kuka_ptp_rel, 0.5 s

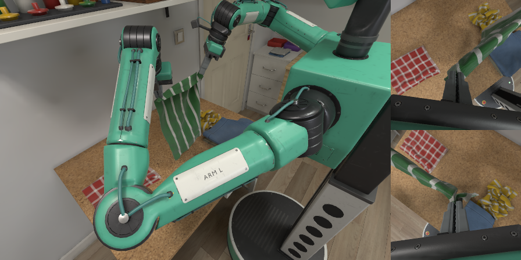R joints 106 14 -81 109 89 -82 52, 490 100 1229, 30 30 -91, 70 -71 0, 2. L joints 72 70 -39 121 100 -97 7, 488 327 1231, 30 -30 -91, -70 -71 1, 3. Torso joints 694. Base. Camera 14 655 1555, 52 -54 -66, -75 -66 -4

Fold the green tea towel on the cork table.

R: PTP_REL {A1 -0.12, A2 0.00, A3 -0.06, A4 -0.02, A5 -0.12, A6 0.04, A7 -0.03}
R: GRIP(0.0)
L: PTP_REL {A1 -0.09, A2 0.06, A3 -0.03, A4 0.07, A5 -0.02, A6 0.12, A7 0.00}
L: GRIP(5.6)
SET_torso({t1 13.2})
